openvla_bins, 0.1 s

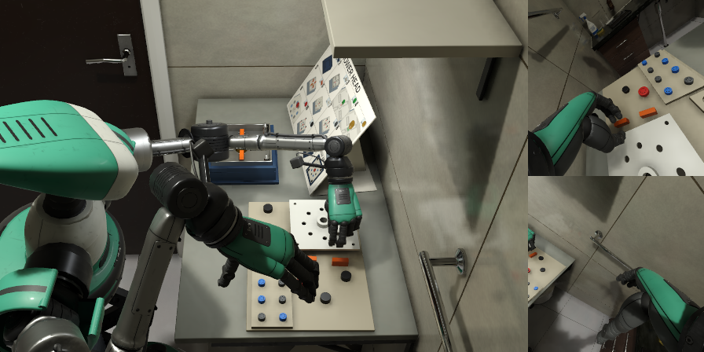R 3 147 817, -1 72 69, 100 0 1, 96, tips 15 -12 123, 21 106 124, 4 106 125, -13 107 122, -28 104 102. L 168 145 1405, -2 74 67, -12 -67 74, 22, tips 15 -28 124, 24 -65 125, 6 -65 125, -10 -40 66, -21 -40 59. Base. Camera 1154, 1 -72 -69

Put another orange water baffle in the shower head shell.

128 128 128 128 128 128 255 128 128 128 128 128 128 128 128 128 128 128 128 128 128 128 132 136 127 129 134 132 58 128 128 128 128 128 128 128 128 128 128 128 128 128 128 128 128 128 128
